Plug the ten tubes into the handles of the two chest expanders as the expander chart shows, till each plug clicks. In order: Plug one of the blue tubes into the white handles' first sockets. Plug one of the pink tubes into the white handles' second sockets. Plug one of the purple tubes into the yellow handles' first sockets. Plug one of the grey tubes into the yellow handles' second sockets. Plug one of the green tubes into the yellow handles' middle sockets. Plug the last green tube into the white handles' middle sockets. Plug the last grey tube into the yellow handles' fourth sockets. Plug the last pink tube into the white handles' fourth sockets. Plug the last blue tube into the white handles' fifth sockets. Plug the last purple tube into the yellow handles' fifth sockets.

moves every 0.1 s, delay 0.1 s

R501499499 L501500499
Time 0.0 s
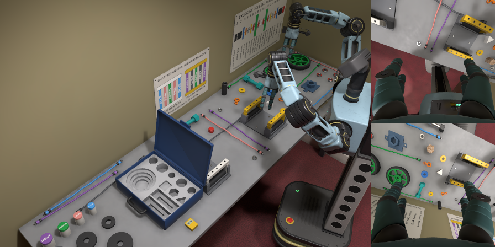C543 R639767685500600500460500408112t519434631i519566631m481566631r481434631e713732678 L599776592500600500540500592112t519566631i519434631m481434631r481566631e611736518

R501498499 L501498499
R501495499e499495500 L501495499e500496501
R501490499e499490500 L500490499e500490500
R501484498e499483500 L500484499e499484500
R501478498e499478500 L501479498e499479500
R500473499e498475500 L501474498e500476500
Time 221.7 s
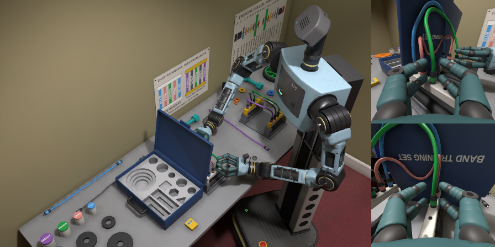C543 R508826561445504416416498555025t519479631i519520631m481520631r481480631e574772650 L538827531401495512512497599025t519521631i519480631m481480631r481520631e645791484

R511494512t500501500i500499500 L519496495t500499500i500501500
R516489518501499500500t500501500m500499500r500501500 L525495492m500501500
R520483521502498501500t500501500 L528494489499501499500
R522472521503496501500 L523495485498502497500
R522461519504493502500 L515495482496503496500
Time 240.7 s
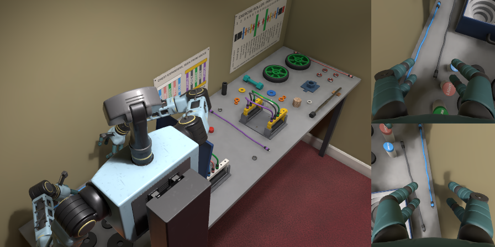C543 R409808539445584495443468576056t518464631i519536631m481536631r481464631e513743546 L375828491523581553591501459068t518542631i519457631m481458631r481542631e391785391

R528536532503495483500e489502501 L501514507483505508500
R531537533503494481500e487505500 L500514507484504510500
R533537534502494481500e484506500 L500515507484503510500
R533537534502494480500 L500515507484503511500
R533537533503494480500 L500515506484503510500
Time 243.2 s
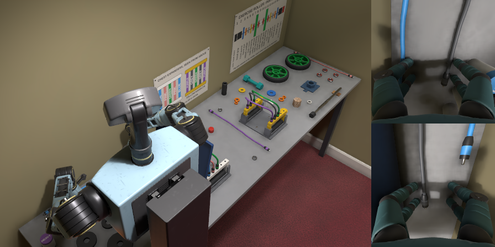C543 R436856569497600496423500564055t518465631i519535631m481535631r481464632e492757539 L374856498502600504586500449075t518546631i519455631m481455631r481545631e392778425

Rt500512500i500488500m500488500r500512500 Lt500488500i500513500m500512500r500488500
Rt500512500i500488500m500488500r500512499 Lt500488500m500512500r500488500
Rt500511500i500488500m500488500r500513499 Lt500488500i500512500m500512500r500488500
Rt500507498i500489497m500489497r500512497 Lt500488500i500512500m500512500r500488500
Rt500504500i500496500m500495500r500504500 Lt500488500i500512500m500512500r500488500
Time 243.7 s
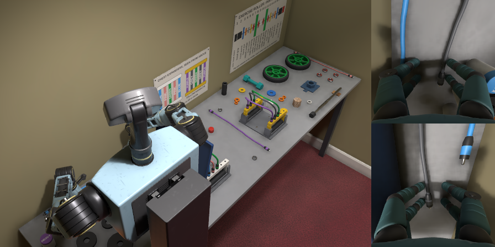C543 R436856569497600497423500564027t518479631i519522631m481522631r481478631e492757539 L374856498502600504586500449046t518531631i519469631m481468631r481532631e392778425

Rt500508498i500489497m500489497r500511497
Rt500515495i500478491m500478491r500521491 Lt500493498i500511497m500512497r500488497
Rt500503499i500495499m500495499r500505499 Lt500496500i500504500m500504500r500495500
Rt500493502i500508503m500507502r500494502 Lt500492498i500511497m500511497r500488497
R500499499t500490503i500513504m500508502r500492503 Lt500484494i500522490m500522490r500477490
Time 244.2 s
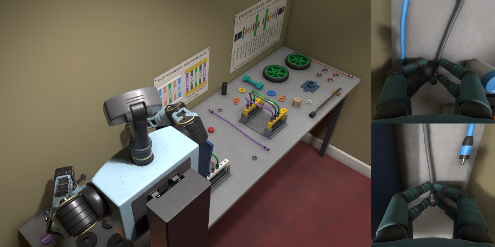C543 R436856569497600497423500564002t518489628i519508627m481512629r481487629e492757539 L374856498502600504586500449021t518519630i519482630m481482630r481518630e392778425

Rt500495502i500509503m500508502r500493503 Lt500497499i500505499m500505499r500494499
Ri500504501m500503501r500497501 Lt500507503i500492504m500493503r500508503
Ri500501500r500501500 Lt500510504i500487506m500490504r500511504
Rm500499500 L500502499m500490504r500511503
R500500499 L501502499i500496501m500496501r500504501
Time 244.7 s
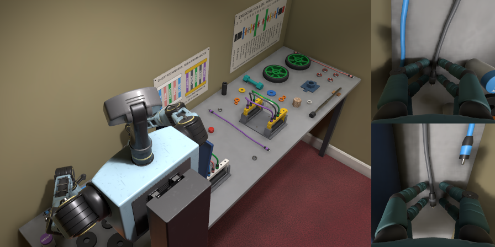C543 R436856569497600497423500564022t518481631i519519631m481520631r481480632e492757539 L374856498502600504586500449015t518517631i519485630m481484630r481516631e392778425

R501502499m500499500 L501503499m500499500r500500499
Lm500502499r500498499
hold
Rm500499500
Rt500505500i500496500m500494500r500505500 Lt500495500i500505500m500506500r500496500
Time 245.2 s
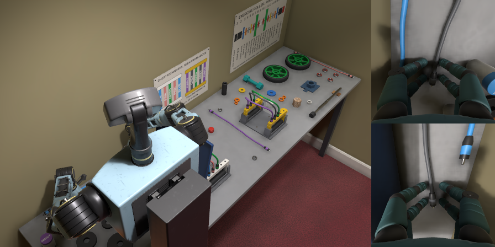C543 R436856569497600497423500564021t518481631i519519631m481519631r481482631e491757539 L374856498502600504586500449021t518519631i519482631m481480631r481519631e392778426

Rm500495500 Lm500505500
Rt500505500i500496500m500495500r500505500 Lt500495500i500505500m500505500r500496500
Rt500505500i500496500m500494500r500505500 Lt500495500i500505500m500505500r500496500
Rt500505500i500496500r500505500 Lt500495500i500505500m500505500r500496500
Rt500505500i500496501m500494500r500506500 Lt500495500i500505500m500505500r500496500
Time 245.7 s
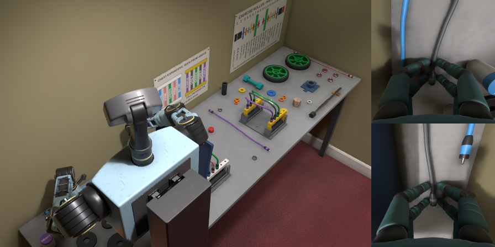C543 R436856569497600497423500564010t518488631i519514631m481515632r481486631e491757539 L374856498502600504586501449008t518512631i519488631m481484631r481515631e392778426

Rt500506499i500496500m500499499r500501499 Lt500495500i500505500m500506500r500496500
Rt500506499i500495500r500500499 Lt500494499i500506499m500501499r500501500
Rt500507499i500494499 Lt500493499i500507499m500501499r500501500
Rt500502499 Lt500493497i500510496m500509497r500493497
Rt500512494i500484492m500484494r500515494 Lt500483491i500525486m500524489r500477489
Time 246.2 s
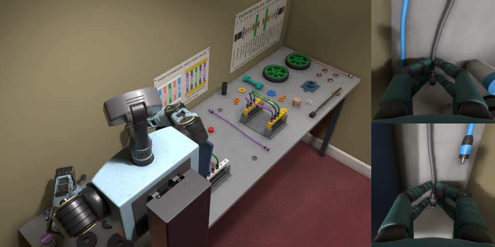C543 R436856569497600497423500564004t518491632i519512632m481515631r481486631e491757539 L374856498502600504586501449004t518509633i519489633m481484631r481513631e392778426

Rt500521488i500470482m500470485r500529485 Lt500474484i500537475m500536479r500465479
Rt500529481i500461471m500461474r500538474 Lt500471481i500540470m500539474r500462474
hold
Rt500528482
Ri500462473m500463475
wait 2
R501496498 L501496498
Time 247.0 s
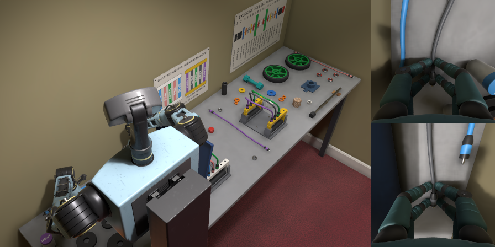C543 R436856569497600497423500564002t518492632i519510631m481513631r481489630e491757539 L374856498502600504586500449002t519509632i519491632m481487631r481511630e392778426

R501490498 L501490498
R500478499e509485508 L500478498
R500467498500501501500 L499467497502500499500
R498460494500502504500 L498460495505500498500
R495458490500504506500 L496459493508500497500
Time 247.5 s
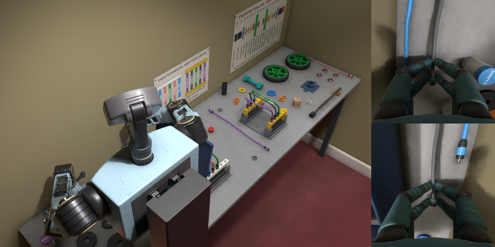C543 R436850569497600497423500564002t518492632i519510631m481513631r481489630e495753541 L374850498502600504586500449002t519509632i519491632m481487631r481511630e390778422

R490461485499506510500 L494461492512501495500
R485464481499508513500 L492464491516501493500
R482467477499509516500 L491467490519501492500
R480469475499509517500 L491468489520500491500
R480469474499509518500 L491469489521500491500
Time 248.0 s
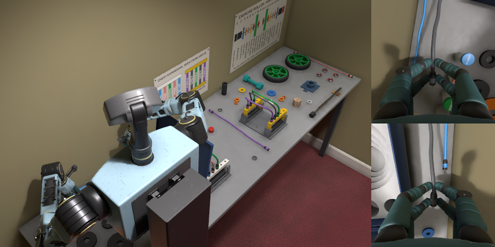C543 R432835564484599497429490570002t518492632i519510631m481513631r481489630e507746545 L372835496508597521586504449002t519509632i519491632m481487631r481511630e386781408

R480470474499509518500e519492500 L491469490521501491500
R480470474498510518500e517492500 L490469490522501491500
R480470474498510518500 L491469490522501491500t500472482e499499470
R480470475499509518500 L491470490521500491500
R481470475499509517500 L491470490521500491500
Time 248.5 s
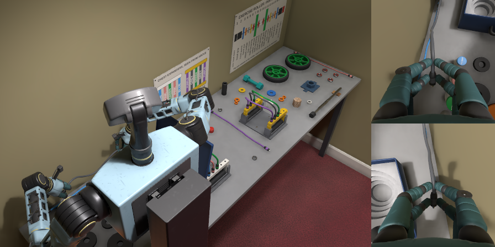C543 R421820552456590501447473580002t518492632i519510631m481513631r481489630e517742545 L368819492522582553586509450002t518508632i519491632m481487631r481511630e386782393

R482471477499508517500r500536475 L492470490521497492500
R483472479498507516500 L493469490520494492500
R485472483498506515500 L495470490518490493500
R487472486498505514500 L496470490517487494500
R488472487498504514500 L497470490516485494500
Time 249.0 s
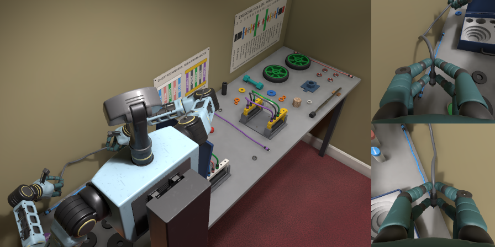C543 R413807543436576506465464587002t518492631i519510631m481513631r481489630e521742544 L365805488526560576590513459001t518508632i519491632m481487631r481511630e390783382

R488472488498504514500 L497470490516484494500
R488472488497504513500 L498470490516484494500
R488473489497504513500 L497471490516484494500
R488473488498503513500 L497470490516483494500
R488473489498504513500 L497471490516483494500
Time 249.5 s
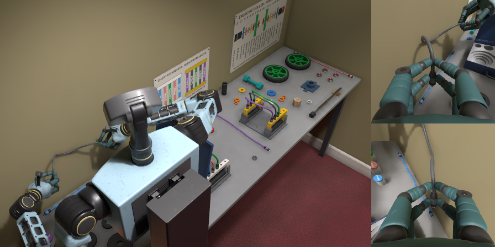C543 R408796538423564507477462590002t518492631i519510631m481513631r481489630e524743543 L363793485512540591597513482001t518508632i519491632m481487631r481511630e402785373

R488472488498504513500 L498470490516483494500
R488472488498504514500 L498470490516483494500
R489472488498504514500 L498470490515483495500
R489472488498504513500e497510497 L497470491515483495500
R488472488498504513500e495511497 L497470491516483495500e539504510
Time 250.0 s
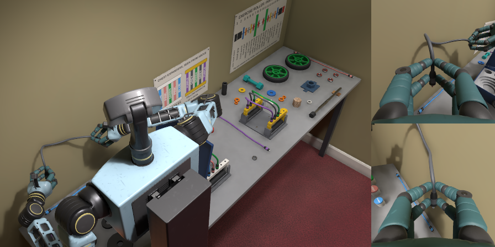C543 R401782533412546511491462592001t518492631i519510631m481513631r481489630e525747542 L362778481488516598599504511001t518508631i519491632m481487631r481511630e417788371

R487473488498504513500 L498471491516484494500e540503513
R488475489498503513500 L498473491515485494500
R490477490498503511500 L499475492513487495500
R493482492499502509500 L499481494510489497500
R496488495499502506500 L499487496507493498500
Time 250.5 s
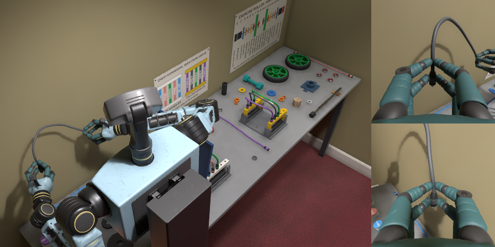C543 R396770528405529514503465594001t518492631i519510631m481513631r481489630e522753540 L360765477466496594594491534001t518508631i519491632m481487631r481511630e434789376

R498493497 L499493497504496499500
R499497498
hold
hold
hold
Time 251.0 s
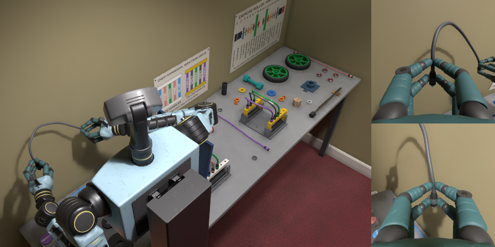C543 R395767527404525515507467594001t518492631i519510631m481513631r481489630e521755539 L360762476459491591591487539001t518508631i519491632m481487631r481511630e438788378

B500498501
B498493503
B496485505
B494476508
B493468510
B491462513
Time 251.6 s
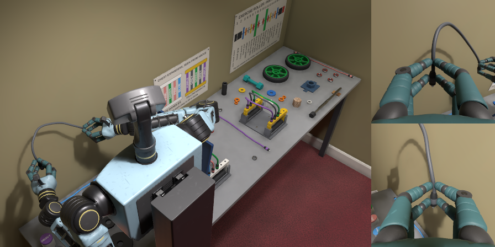C543 R397767528404525514505466594001t518492631i519510631m481513631r481489630e525755543 L362762477458491590591487540001t518508631i519491632m481487631r481511630e444788381

L503499502 B490456515
B488450517
B487445519
B487441521
B486438521
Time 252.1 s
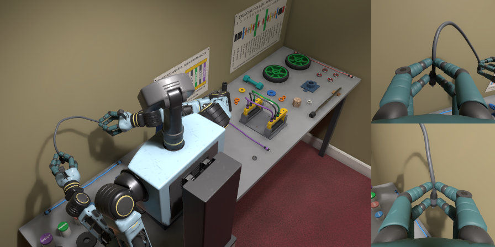C543 R414767538403525508500466594001t518492631i519510631m481513631r481489630e539755560 L383762485453491588588487546001t518508631i519491632m481487631r481511630e468788393

B486436521
B486435522
B486436522
B485437522
B486439521
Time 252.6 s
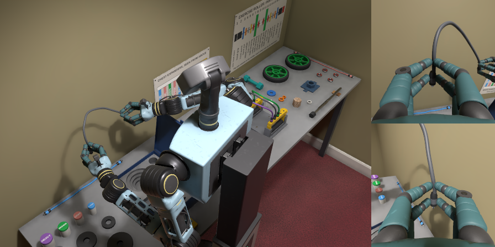C543 R434767554403525500492467594001t518492631i519510631m481513631r481489630e557755585 L408762498446491583584487553001t518508631i519491632m481487631r481511630e500788413

B487442520
B488447518
B489452516
B490458514
B492465512
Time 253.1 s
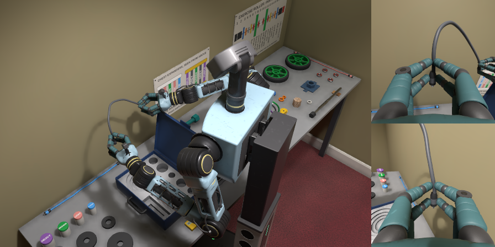C543 R452767568403524493485467593001t518492631i519510631m481513631r481489630e571755608 L429762511440491579580488559001t518508631i519491632m481487631r481511630e527788433

B494472510
B495480507
B497488504
B498495502
B497495502
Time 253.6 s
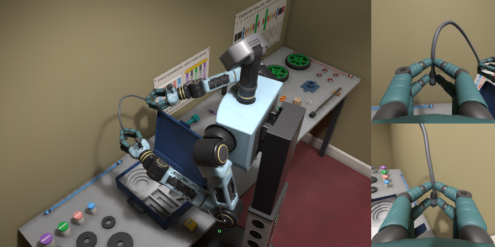C543 R459767575404524490482467593001t518492631i519510631m481513631r481489630e577755619 L438762517437491577578488562001t518508631i519491632m481487631r481511630e539788442

B494489505
B489480508
B485472511
B481465514
B477459517
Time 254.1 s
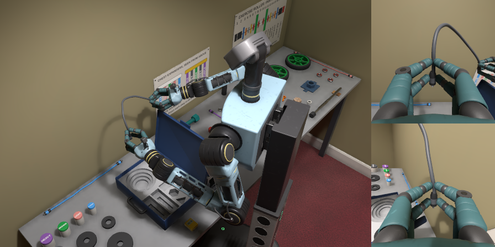C543 R464767576404525488480466592001t518492631i519510631m481513631r481489630e583755624 L445762517435491576576487564001t518508631i519491632m481487631r481511630e548788446

B474453519
B473448521
B471445522
B469442523
B468440524
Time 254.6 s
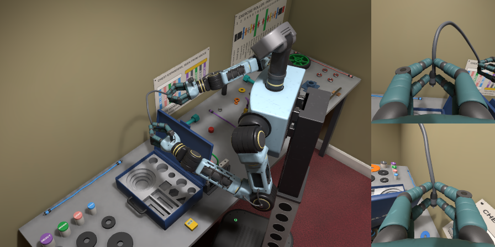C543 R481767584405525481474466590001t518492631i519509631m481513631r481489630e598755642 L466762524430491571572487568001t518508631i519491632m481487631r481511630e577788462

B467439525
B467439524
B469441524
B470444523
B472447521
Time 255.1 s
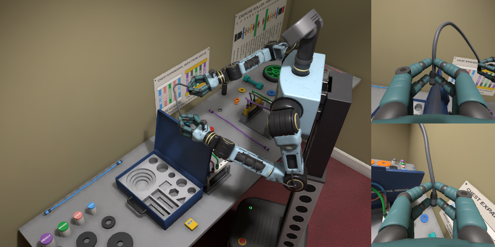C543 R507767599407524472465467587001t518492631i519509631m481513631r481489630e615755665 L498762538424491564564488575001t518508631i519491632m481487631r481511630e611788484

B474452519
B477457517
B480463515
B484470512
B488478509
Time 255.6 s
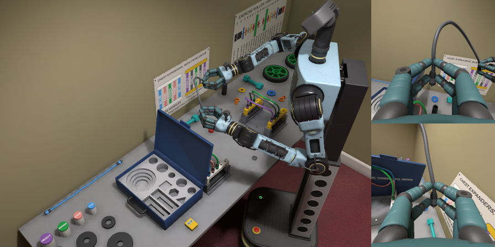C543 R523767610409524466459467585001t518492631i519509631m481513631r481489630e627755684 L518762549420491559559488579001t518508631i519491632m481487631r481511630e636788504

B492486506
B496494503
B497496502
B493493504
B486486507
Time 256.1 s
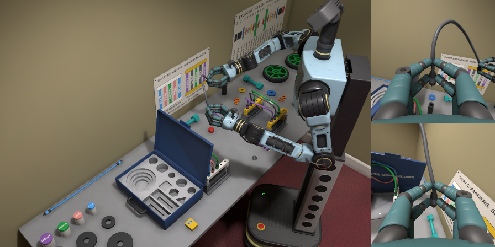C543 R529767614410524463457467584001t518492631i519509631m481513631r481489630e630755690 L525762553418491557557487581001t518508631i519491632m481487631r481511630e643788509

B480479510
L507497503 B474473513
B469468516
B464463519
B461459521
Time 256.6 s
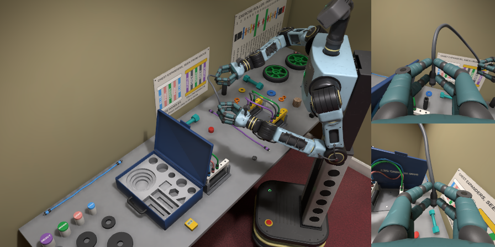C543 R541767618412524460453466582001t518492632i519509631m481513631r481489630e640755699 L541762557416491553554487583001t518508631i519491632m481487631r481511630e660788518

B458455523
B455452524
B453450524
B453450525
B453450525
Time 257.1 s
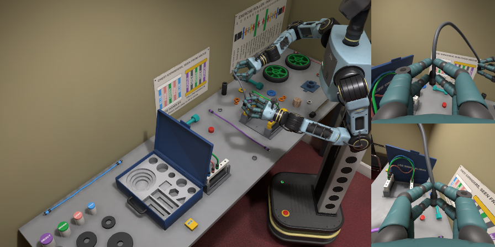C543 R565767628416525452446467577001t518492632i519509631m481513631r481489630e657755717 L570762567411491545546487588001t518508631i519491632m481487631r481511630e692788539

B454451525
B456452524
B458455522
B461459520
B465463519
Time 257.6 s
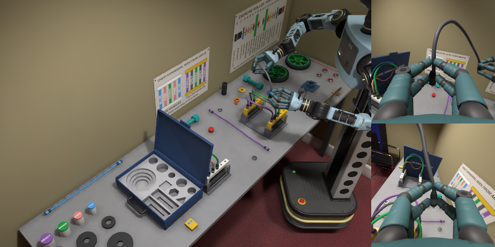C543 R590767641420524444439467572001t518492632i519509631m481513631r481489630e672755737 L600762580408491537538487592001t518508631i519491632m481487631r481511630e724788564

B469468517
B474474514
B480479510
B486485507
B492492504
